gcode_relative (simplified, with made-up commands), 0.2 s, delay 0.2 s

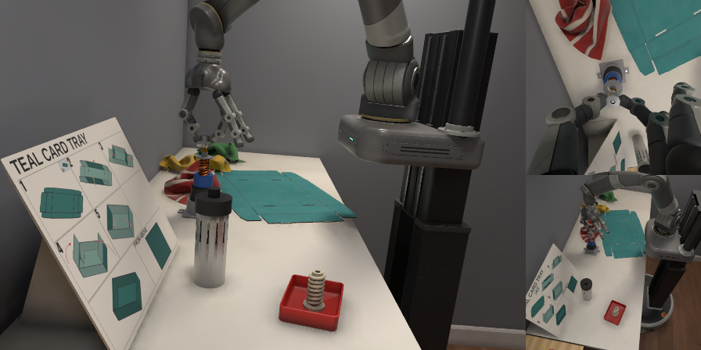R 518 5 213, -1 0 -100, -96 29 0, 16, tips 0 -22 175, 30 107 171, 0 18 177, -30 97 176. Camera 456 1182 405, -8 -97 -24, -100 6 8

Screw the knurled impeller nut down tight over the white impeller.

G91 G1 X0.0 Y0.0 Z0.0 A0.0 B0.0 C0.0 S1.0
